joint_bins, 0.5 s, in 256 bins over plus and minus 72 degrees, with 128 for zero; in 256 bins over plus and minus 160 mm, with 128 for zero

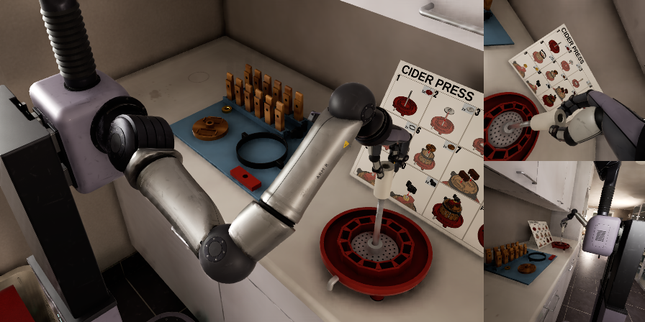R joints 151 106 65 106 -103 -89 -3, 389 -470 252, 1 -12 -99, 100 -1 1, 21, tips 13 22 104, 20 57 105, 5 54 105, -8 36 47. Torso joints 841. Base. Camera -236 -894 868, 46 63 -63, 78 -63 -7

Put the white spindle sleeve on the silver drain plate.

126 136 123 126 132 136 126 20 128 128 128 128 128 128 128 128 128 128 128 128 128 128 128 128
